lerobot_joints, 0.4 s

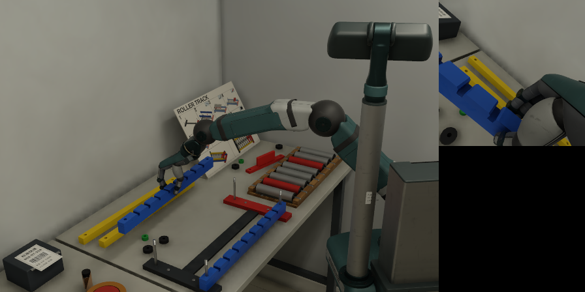R joints -65 37 72 33 10, 333 647 162, -9 6 -99, 54 84 0, 18, tips 16 30 124, 24 63 125, 7 62 125. Torso joints 499. Base. Camera -1104 579 955, 91 -6 -41, -7 -100 -2
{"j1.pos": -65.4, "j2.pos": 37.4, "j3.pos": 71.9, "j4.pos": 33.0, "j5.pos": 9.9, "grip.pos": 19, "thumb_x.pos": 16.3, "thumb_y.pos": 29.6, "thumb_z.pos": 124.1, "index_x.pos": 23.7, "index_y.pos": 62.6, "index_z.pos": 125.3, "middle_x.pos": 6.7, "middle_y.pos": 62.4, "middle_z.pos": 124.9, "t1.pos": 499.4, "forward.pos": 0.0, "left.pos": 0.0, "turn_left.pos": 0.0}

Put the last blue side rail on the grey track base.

{"j1.pos": -63.1, "j2.pos": 26.8, "j3.pos": 91.6, "j4.pos": 24.4, "j5.pos": 9.9, "grip.pos": 3, "thumb_x.pos": 19.9, "thumb_y.pos": 58.8, "thumb_z.pos": 112.8, "index_x.pos": 21.3, "index_y.pos": 47.1, "index_z.pos": 119.4, "middle_x.pos": 5.3, "middle_y.pos": 49.2, "middle_z.pos": 119.1, "t1.pos": 499.5, "forward.pos": 0.1, "left.pos": 0.0, "turn_left.pos": 0.0}
